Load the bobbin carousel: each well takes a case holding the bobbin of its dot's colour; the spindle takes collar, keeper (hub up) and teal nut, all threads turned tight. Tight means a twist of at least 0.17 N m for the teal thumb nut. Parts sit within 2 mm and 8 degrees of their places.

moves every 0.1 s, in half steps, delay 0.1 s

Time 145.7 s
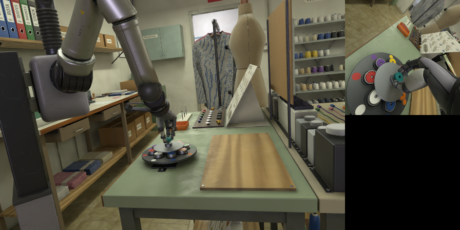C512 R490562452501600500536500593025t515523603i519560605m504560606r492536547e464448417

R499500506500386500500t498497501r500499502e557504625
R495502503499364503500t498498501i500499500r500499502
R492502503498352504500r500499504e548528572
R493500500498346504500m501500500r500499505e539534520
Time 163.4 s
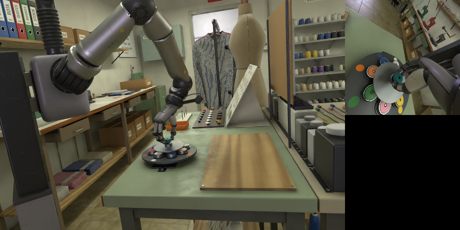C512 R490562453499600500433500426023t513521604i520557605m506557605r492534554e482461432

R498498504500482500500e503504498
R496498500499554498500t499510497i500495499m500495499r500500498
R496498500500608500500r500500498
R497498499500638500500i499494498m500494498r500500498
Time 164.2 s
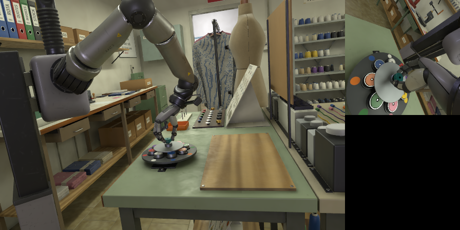C512 R490562452500600500401500484017t513524604i520553605m505555604r492535548e481465419

R499498503500656500500
R498498504501656502500e438466447
R498498504501648502500e444444486
R499498503498632501500e452438509
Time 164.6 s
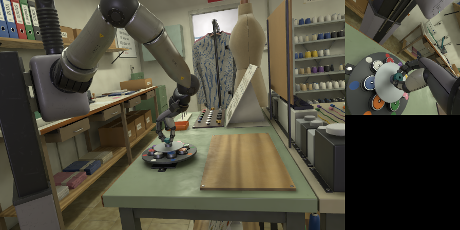C512 R490562453500600501434499575017t513524604i520553605m505554604r492536547e470462405

R501498502497618499500e458450508
R501498502497604499500e464458511
R502498499500588500500e475466516
R502498499500574500500e482470521
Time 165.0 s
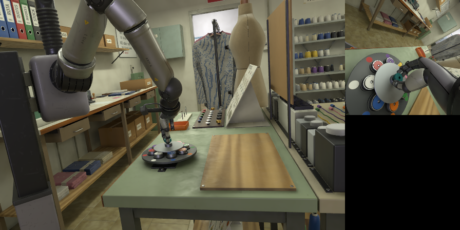C512 R490562453500600501495499600017t514524604i520553605m505554604r492536547e464454407

R500498500497566499500e488474522
R500498500497564499500e490478521
R500500500498552501500t500506499i500498500m500497500e494482520
R502500499t500499500i500499500m500499500e502486525
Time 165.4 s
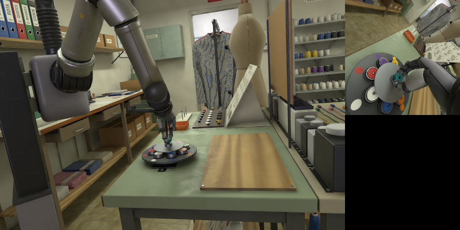C512 R489562453500600501529499596017t514524604i520553605m505554604r492536547e462451410

R503500498499494498500t500498500i500501500m500501500e521482563
R504500500499450498500t500497500i500503500m500502500e541482602
R501500502500412500500t500497500m500502500
R498500504499380503500t500498500m500501499e558508622
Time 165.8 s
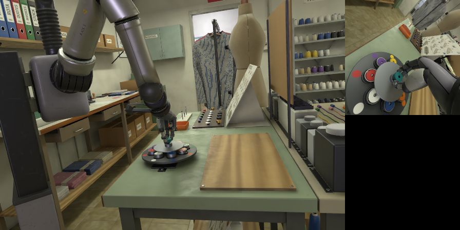C512 R490562452502600500526499596022t514522604i520557606m505556605r492536547e467448423

R493500504498360504500i499500499m500501499
R491500501498350504500e544530555
R491500501499346503500e535536506
R496500498499344503500i500501500r500500501e531540474
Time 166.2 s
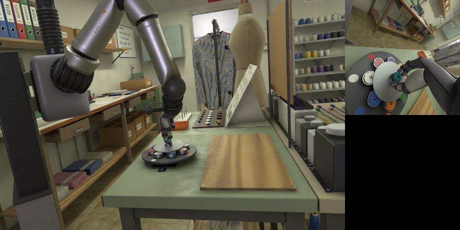C512 R490562453501600500460500592025t514520604i520557605m505558604r492536547e474450435

R500500496500344500500e530540469
R503500498499344498500e531542474
R503498501499344498500e527538483
R503498501501344497500t499501499e525536491
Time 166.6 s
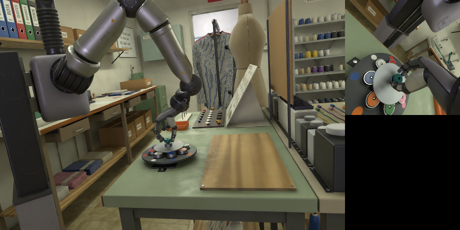C512 R489562453499600501401499516026t514519604i519558605m505558604r492536548e480458430

R503498501501344497500t498500500i500499501m500499501r500498507e519524504
R501498502501344497500t499503500i500500501m500500501e514516510
R501498502501350497500t500508499i500498500m500498500r500499504e506506517
R500498504501388497500t501513497i500495498m500496498r500500498
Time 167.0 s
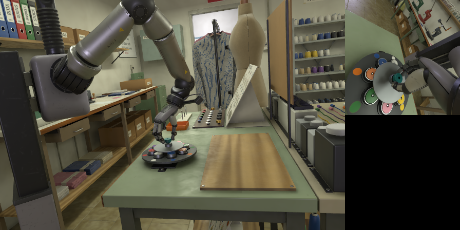C512 R489562453499600500426500433025t513520604i520558606m505557605r492534554e482462431

hold
R498498501500474500500t500511498i500496499m500496499
R497498499t499509498m500496499r500500498
Rr500500498
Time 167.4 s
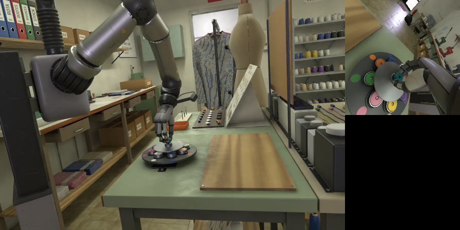C512 R490562453500600500455500411018t515525603i520555604m505556604r492534552e482461433

Ri499496499m500495499r500500498
R496498500499524498500r500501498
R497498502499570498500t498510497r500501498
R497498502500614500500
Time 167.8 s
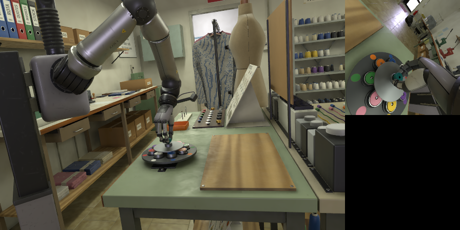C512 R490562453500600500454500411017t515525604i520554604m505555604r492534549e482461433

R497498502500642500500r500501499
R497498502500652500500
R497498502500656500500
R497498502500656500500
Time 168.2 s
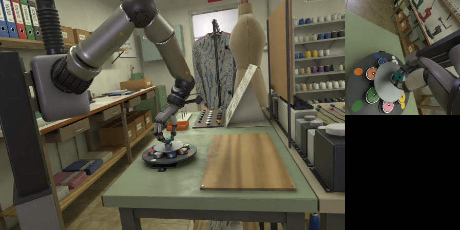C512 R490562453501600500404501473017t514525604i520554604m506555605r492536548e481465420

R497498502501656502500
R498498504501656502500
R496498505501654502500e439468444
R498498504501648502500e444446483
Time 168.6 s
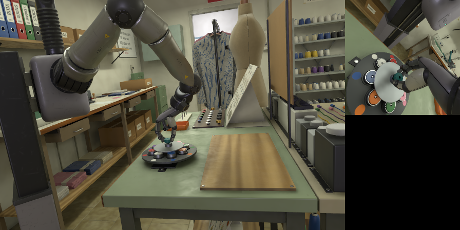C512 R490562453500600500419500559018t513524604i520554604m506555605r492536548e472464406

R499498503498634501500e452440507
R501498502497620499500t501512497i500499500r500501499e458450508
R501498502497602499500t501513497e466460510
R500498500497586499500e474466514
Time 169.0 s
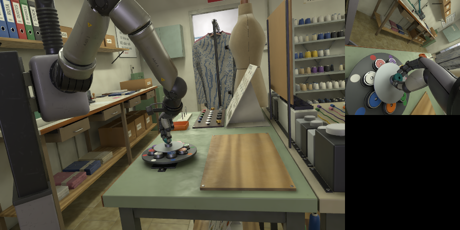C512 R490562453500600501482499598018t513523604i520553604m506554605r492536547e465456406

R500500500498572501500e482472521
R499500503497564499500i500498499e488476522
R499500503499562498500e491480520
R500500500497552499500t500507498i500499500m500497499e496482519
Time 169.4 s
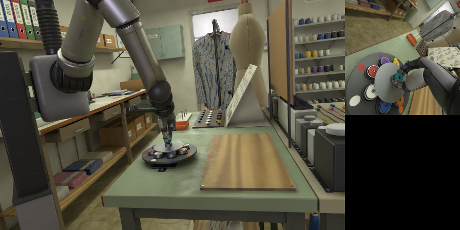C512 R490562453500600501520499598018t514524604i520554605m506555605r492537547e463452409

R500500500t500501500i500500501m500499500e501486523
R503500501499498498500t500499500i500501500m500501500e518482555
R503500501501454497500t500497500i500503500m500502500e538482597
R501500502500418500500t500497500m500503500
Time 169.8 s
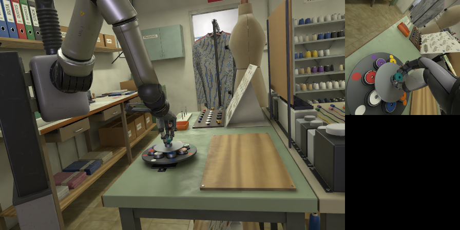C512 R490562453501600500538500593020t514523604i520555605m506556605r492537547e465449417

R498500504499386503500m500502500e555506621
R493500504498366504500
R492500503498352504500t500499500r500500501e545528564
R493500500499346503500i500501500r500499504e538534516
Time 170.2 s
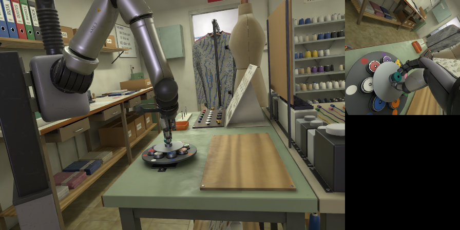C512 R490562453501600500485500599025t513521604i520558605m506559605r492537547e471449432

R496500498499344503500r500498505e534538483
R501500497500344500500t499500500e531540471
R503500501499344498500t498501500e529540475
R504498502501344497500e529540482
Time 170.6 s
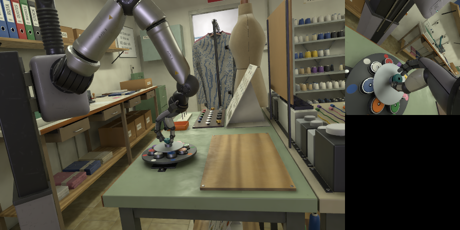C512 R489562453499600501409498541027t514519605i520558605m506559605r492535551e478456431

R503498501501344497500e526536488
R503498501501344497500i500499500m500499500r500499504e522528501
R503498501501344497500t500504499e514518510
R502498503501346497500t500509498i499497499m499497499r500500501e508508516
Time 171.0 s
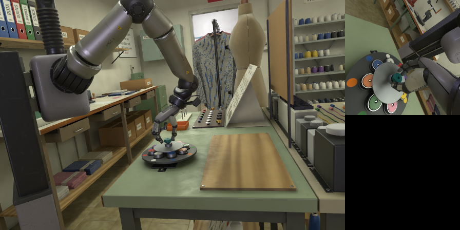C512 R489562453499600500411499455026t513519605i520558605m506558605r492534554e482461431

R502498503501380497500t501512497i499496499m499495498r500500497
R499498503500432500500t501512497i499495499m500495498r500500497
R498498501500506500500r500500498
R497498499500574500500t500509498i500495499m500496499r500500498
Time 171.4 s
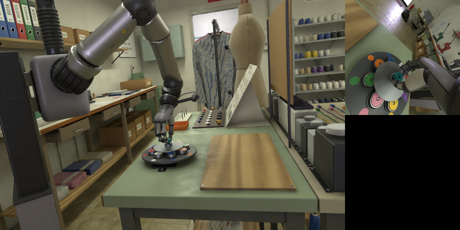C512 R490562453500600500452500412018t514525604i519556605m505555604r492534552e482462432

R497498499500620500500r500500498
R497498499500644500500t500510497i500495499r500500498
R498498501500652500500t501511497i499495499m500496499r500500498
R498498501500656500500t502511497r500501498
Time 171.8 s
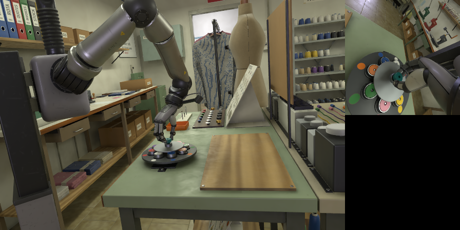C512 R490562453500600500409500458018t512524604i520555605m505555604r492534550e482465422

R498498501498656501500t503511497
R498500501500656500500r500501499
R497500502501656502500r500501499
R495498503501656502500e435466446
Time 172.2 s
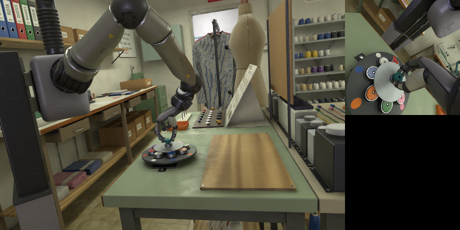C512 R490562453501600500411501545018t512525604i520555605m505555604r492535548e474466407

R497498502501646502500e443446484
R497498502498630501500e451442505
R498498501498616501500e461448513
R498498501498600501500r500501499e470458519
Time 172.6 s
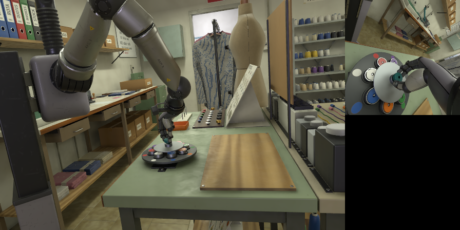C512 R490562453500600501471499596018t512523604i519554605m505553604r492536547e466457405

R497500499497584499500t503513497m500498500e479464523
R498500501497572499500e486470523
R498498501497564499500e490476521
R497500502499560498500e493480519
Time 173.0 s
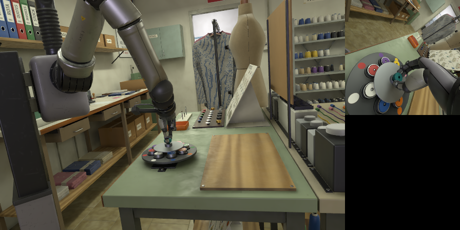C512 R490562453500600501520499598018t512524604i520554605m505554605r492537547e463452409

R497500502499544498500
hold
hold
Rt504512497m500496498
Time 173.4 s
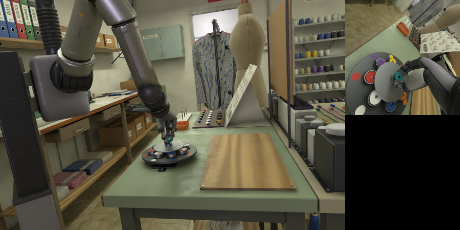C512 R490562452500600501543500590018t512524604i520555605m505554605r492537547e462451409

hold
hold
R498500501500496500500t502506498i500497499m500498499e507494519
R500500500499488498500t500501500i500499500m500500501e516488540
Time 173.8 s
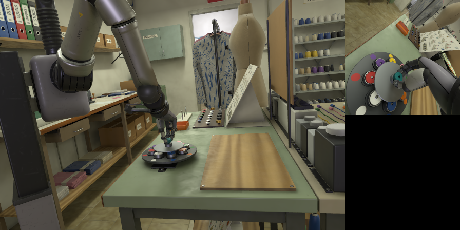C512 R490562452500600500544500590017t513525604i520555605m505554604r492537547e462451409

R501498502499458498500t500498500i500501500m500501500e535482589
R501500502499424498500t500497500i500502500m500502500e549486615
R499500503498394501500t499497500i500502500m500503500
R495502503499370503500e558516617
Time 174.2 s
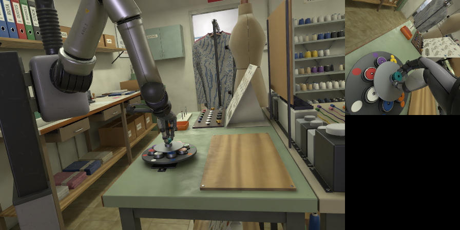C512 R491562452502600500519499598022t513522604i520558605m505556605r492537547e468448425

R492500503499354503500e549526578
R492500503499346503500t500499500m500501500r500499503e541532531
R496500500499344503500t500498500r500498505e532536491
R498500497498344501500r500498505e530540472
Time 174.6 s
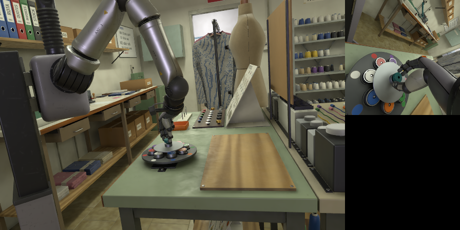C512 R490562453500600501441499581026t513520604i520558605m505559605r492536548e476453434

R502500496499344498500e529540475
R504498500499344498500e528540480
R504498502501344497500e526536488
R504498502501344497500t500501500r500500501e522530498
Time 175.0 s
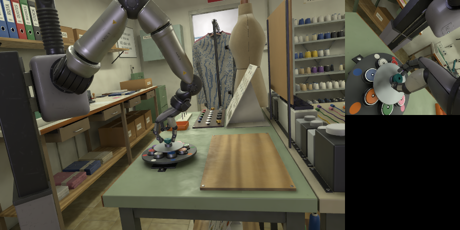C512 R489563453499600501401499516027t513519604i520558605m505559605r492534552e479458431

R503498501501344497500t500502500r500499503e515518509
R503498501501344497500t500506499i500498500m500498500e510512512
R501498502501368497500t501510498i499496499m500495499r500500499
R500498504499416498500t500499500i500498500m500498500r500500501
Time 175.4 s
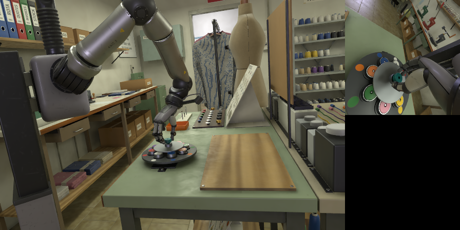C512 R489563453499600500426500433025t513520604i520558605m505558605r492533554e482462431

R498498501500482500500t499503500r500500501
R497498499500554500500t499507499i500498500m500499500r500500499e505516473
R499500498500608500500t500509498m500497499
R499500498500638500500t500505499m500498500
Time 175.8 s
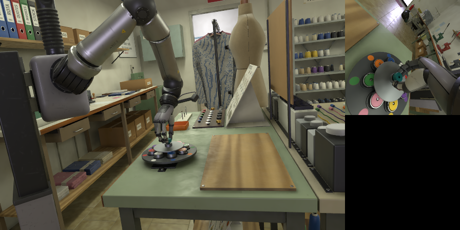C512 R490562453500600500444500417020t513523604i520556605m505556605r492534554e482462432

R499500498500652500500t502506499r500500498
R497498499500656500500t502507498i500497499m500497499r500500498
R498500501500658500500t503509498m500496498r500500498
R498500501498658501500t503510497i499497499m499495498r500500498
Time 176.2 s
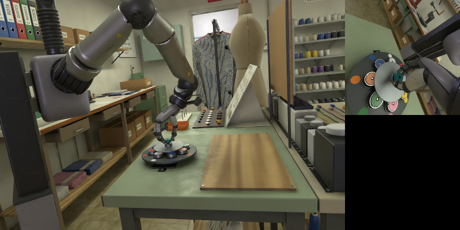C512 R490562453501600500400501494018t512524604i520554605m506556605r492534551e480466416

R498500501499658503500t503511497i499496499r500500498
R497498502501656502500m499494498r500501498e437472438
R498498504501650502500m500494498r500501498e442448475
R498498504500636500500e449440502
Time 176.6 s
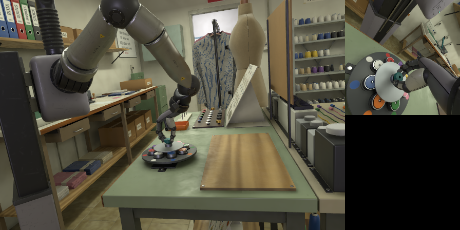C512 R490563453500600501433500574017t513524604i520554605m505555604r492534549e470462405

R499498503498622501500t501512497m500496499r500501499e456448509
R500498500497604499500e466456514
R500498500497586499500e477464519
R500500500499574498500r500501499e483470522
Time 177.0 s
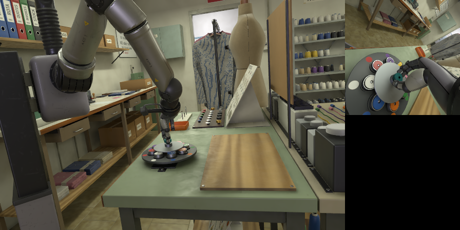C512 R490562453500600501489499599018t513524604i520554604m505554605r492535548e465456406

R500500500499566498500e488476522
R500500500500564500500e491480520
R500500500498550501500t500506499i500498500m500498499e496484519
R500500500t500499500i500499500m500499500r500499501e502486522
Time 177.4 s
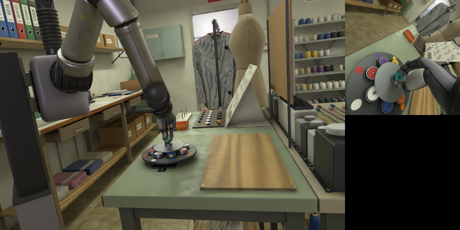C512 R490562453500600501533499594018t513524604i520554605m505555605r492536547e462451410

R503500501499494498500t500498500i500501500m500501500e521482560
R503500501499452498500t500497500i500503500m500502500e541482599
R501500502500416500500t500497500m500502500
R498500504499384503500t500498500e555506621
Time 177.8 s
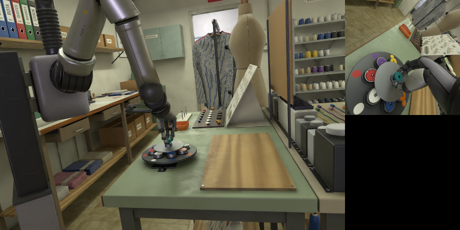C512 R490562452502600500527499596023t513522604i520557605m505557605r492535548e467448422

R495500503499364503500
R492500503498352504500t500499500m500501500r500499503e544528562
R493500500498346504500i500501500m500502500r500499505e536534513
R496500498499344503500e532538480
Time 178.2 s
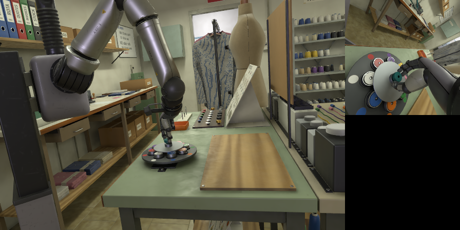C512 R490562453501600501463500593025t513520604i520558605m505558605r492535548e474451434

R500500496500344500500m500501500r500500503e530540469
R503498498499344498500e529540475
R503498501501344497500e527538483
R503498501501344497500e523536492
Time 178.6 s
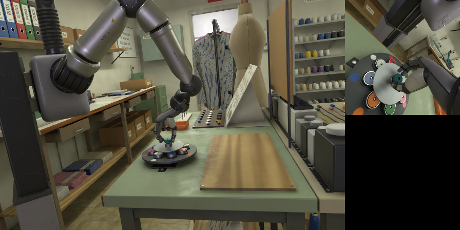C512 R489563453499600501404498529027t513519604i520558605m505559605r492534553e479457431

R503500501501344497500i500498500m500498500r500499502e519526504
R503500501501344497500t500504500i500499500e514518510
R501498502501348497500t500508499i499497500m500496499r500500501e508506516
R500498504499384498500t501513497i499495499m500495498r500500497
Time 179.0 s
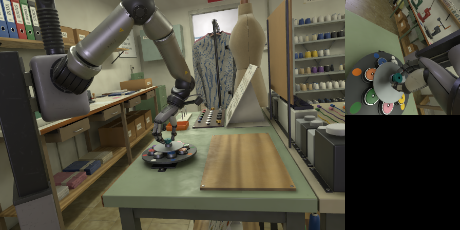C512 R489563453499600500417499444026t513520604i520557605m505558605r492534555e482462431

R499498503499432498500r500500497
Rt499499500i501501500m500501501r500500501
Rt498497501r500500503
Rt497497501
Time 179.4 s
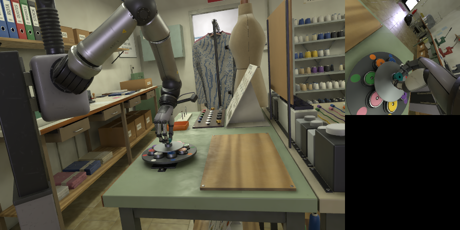C512 R490563453500600500456500410020t514523604i520556605m505556605r492534554e482461433

hold
R498498501500516500500t499502500m500499500
R497498502500556500500t501507499i499498500m500497499r500500499
R498498501500598500500t501503500i500500501m500499500r500500501
